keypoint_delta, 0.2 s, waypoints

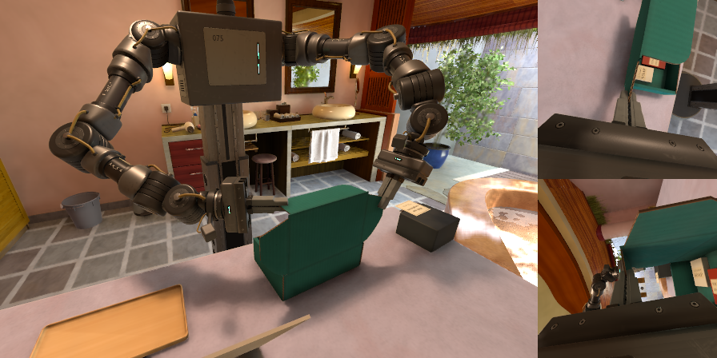R 25 242 437, 99 -5 -10, 4 100 -7, 2. L 266 280 507, -44 87 -23, -45 0 89, 2. Base. Camera 455, 0 39 92, 100 1 0

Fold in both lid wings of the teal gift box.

R504535491494466515499454506 L501500500501499497497500505 B500500499
